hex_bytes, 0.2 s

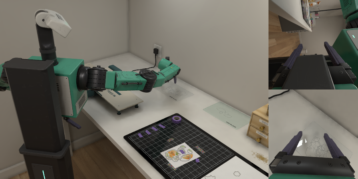R 218 794 1545, 20 76 63, 95 0 -30, 80. L -287 780 1097, 73 0 -69, 0 -100 0, 80. Camera 841, 0 49 87, 100 0 0

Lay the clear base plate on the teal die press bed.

7D77EB830800800800000800800800800800800000
